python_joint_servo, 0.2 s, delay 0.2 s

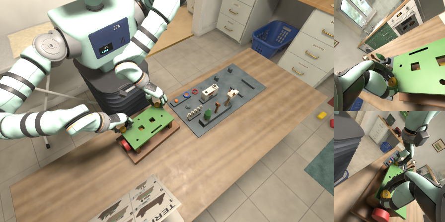R joints 55 77 -40 116 129 -75 -14, 430 -207 119, 0 0 -100, 17 99 0, 21, tips 13 21 104, 20 55 105, 5 54 105. L joints 130 19 -106 101 120 -97 169, 434 -41 120, 0 0 -100, -81 -58 0, 22, tips 13 -23 104, 20 -58 105, 5 -58 105. Torso joints 232. Base. Camera 767 -285 699, -40 37 -84, 69 73 -1
right.servo_j([0.961, 1.352, -0.703, 2.025, 2.254, -1.313, -0.241])
right.gripper.move(0.021)
right.move_thumb(0.013, 0.021, 0.104)
right.move_index(0.020, 0.055, 0.105)
right.move_middle(0.005, 0.054, 0.105)
left.servo_j([2.264, 0.324, -1.851, 1.762, 2.096, -1.690, 2.954])
left.gripper.move(0.022)
left.move_thumb(0.013, -0.023, 0.104)
left.move_index(0.020, -0.058, 0.105)
left.move_middle(0.005, -0.058, 0.105)
torso.move(0.232)
base.move(0.000, 0.000, 0.000)

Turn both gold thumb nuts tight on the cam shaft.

right.servo_j([0.954, 1.366, -0.704, 2.046, 2.213, -1.273, -0.185])
right.gripper.move(0.000)
right.move_thumb(0.018, 0.060, 0.083)
right.move_index(0.017, 0.035, 0.097)
right.move_middle(0.004, 0.034, 0.094)
left.servo_j([2.250, 0.348, -1.837, 1.798, 2.038, -1.676, 2.911])
left.gripper.move(0.000)
left.move_thumb(0.015, -0.045, 0.096)
left.move_index(0.019, -0.047, 0.102)
left.move_middle(0.005, -0.047, 0.101)
